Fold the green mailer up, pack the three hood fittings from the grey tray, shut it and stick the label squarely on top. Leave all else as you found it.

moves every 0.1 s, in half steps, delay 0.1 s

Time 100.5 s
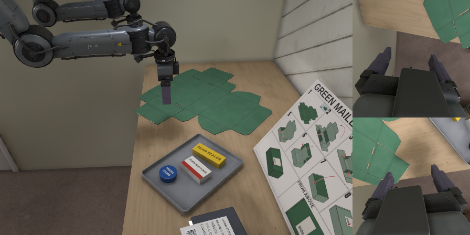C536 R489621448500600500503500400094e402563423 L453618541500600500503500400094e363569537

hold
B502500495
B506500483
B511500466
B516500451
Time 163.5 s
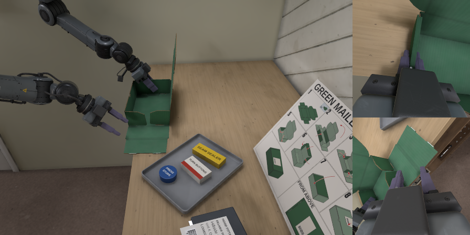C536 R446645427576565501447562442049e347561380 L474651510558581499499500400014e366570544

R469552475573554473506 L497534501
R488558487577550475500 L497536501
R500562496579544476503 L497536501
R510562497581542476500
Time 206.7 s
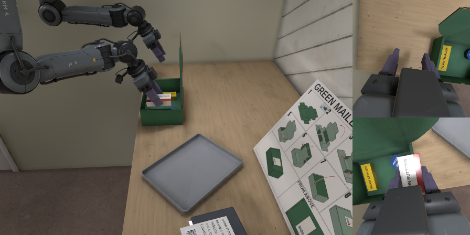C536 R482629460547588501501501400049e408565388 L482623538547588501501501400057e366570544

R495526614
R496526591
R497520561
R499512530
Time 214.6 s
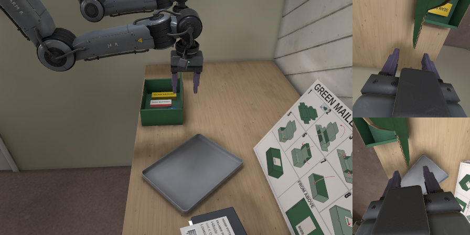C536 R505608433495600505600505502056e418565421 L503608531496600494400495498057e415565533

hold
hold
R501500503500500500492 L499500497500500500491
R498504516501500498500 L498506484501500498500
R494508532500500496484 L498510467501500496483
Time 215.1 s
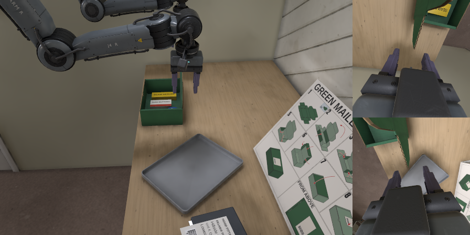C536 R505608434495600505600504502056e418565422 L503608530496600494400496498057e415565533

R489512537500500496500 L497512460500502496500
R490512535500502496500 L497510464500502496500
R495506522 L498506478
hold
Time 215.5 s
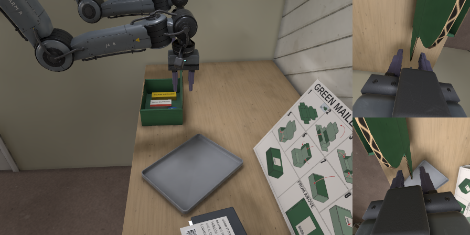C536 R503610442499600505600501501040e415566423 L502610522499600495400499499040e413566531

hold
R500500500500500500460 L500500500500500500460
R500500500
hold
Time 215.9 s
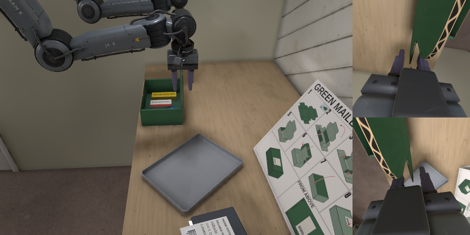C536 R503610442499600505600501501040e415566423 L502610522499600495400499499019e413566531

hold
hold
hold
hold
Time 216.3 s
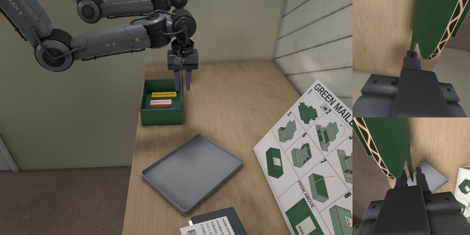C536 R503610442499600505600501501011e415566423 L502610522499600495400499499002e413566531

hold
hold
hold
R493500501500516500500 L494500500500484500500
R484500502500534500500 L486500498500466500500
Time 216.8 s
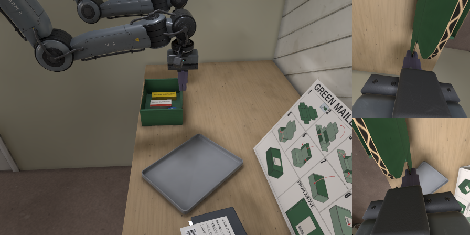C536 R503610442499600505600501499002e415566422 L502610522499600495400499497002e412566531

R477500504501548498500 L476500495501452498500
R474500507501558498500 L473500493501440498500
R472500510501562498500 L472500489499436497500
R474502511501564496500 L475500488499436497500
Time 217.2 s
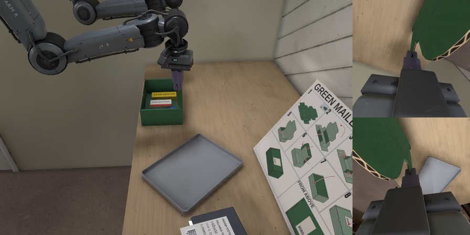C536 R498610443503600505592499461002e409568419 L497610521503600495409501458002e405568534

R474502516501564496500 L476502484500436496500
R476502516501562496500 L477502482498438495500
R479502520503562497500 L480502479497438497500
R483502521503564497500 L486502477496436499500
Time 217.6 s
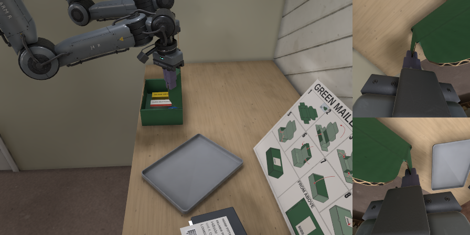C536 R492611446509600504563497422002e405569414 L491611517509600497439503421002e400569538

R486502524503564497500 L486502475496436499500
R486502524504562495500e511498483 L486502475495438496500
R483506526506560490500e503500482 L484506476494440489500
R480512524507556481500 L479512477493444480500
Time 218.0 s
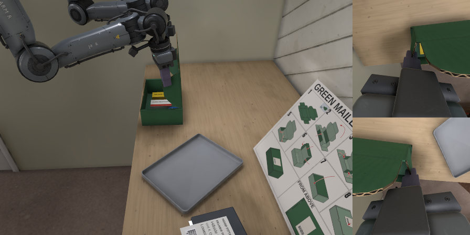C536 R489611451513599501519498402002e406569410 L488611512513599500484502401002e398569542

R465524516508540464500 L467524480493460465500
R456536508508520449500 L457536489495480448500e362506483
R451546499504506441500 L450546495500492442500e329494463
R454550497501500440500 L454550501502500441500e343478482
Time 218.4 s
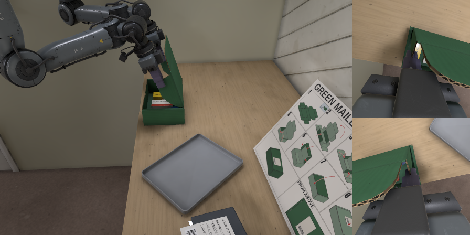C536 R482617455544590500494503400002e384570406 L481617509544590501509497400002e372570541

R465556497501498440500 L466554504503502439500e384472516
R473558498499496439500 L473556502503504439500
R480556496498496445500 L480554503505504444500
R484548498497496454500 L484546502506504453500
